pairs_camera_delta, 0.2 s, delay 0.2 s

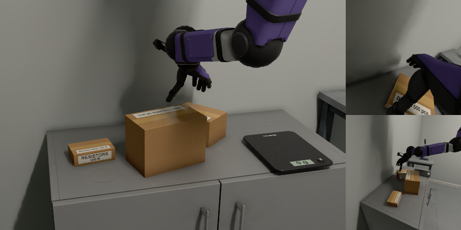R 30 -65 1342, -27 81 52, 57 -30 76, 93, tips 15 -24 115, 21 118 110, 4 119 114, -13 119 111, -29 114 88. Camera 559, 2 -93 -37

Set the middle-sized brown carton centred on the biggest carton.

position x=+12 y=+5 z=-11 thumb thumb_x=+0 thumb_y=+0 thumb_z=+0 index index_x=+0 index_y=+0 index_z=+0 middle middle_x=+0 middle_y=+0 middle_z=+0 ring ring_x=+0 ring_y=+0 ring_z=+0 little little_x=+0 little_y=+0 little_z=+0
